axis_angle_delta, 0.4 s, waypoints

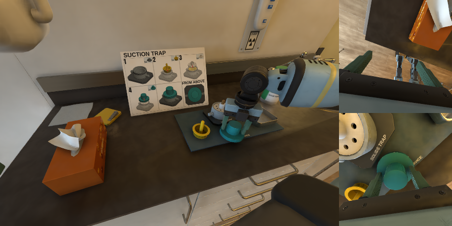R 436 -417 939, 0 0 -100, -70 -72 0, 64. L 418 253 1102, 0 0 -100, 0 -100 0, 110. Base. Camera 199 -34 1308, 72 -31 -62, -40 -92 0

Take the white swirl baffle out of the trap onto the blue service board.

right position: 0.4 -0.1 4.1; rotation: -0.31 -0.91 -0.27 0.1
left position: 0.0 0.0 0.0
base: 0.0 0.0 0.0
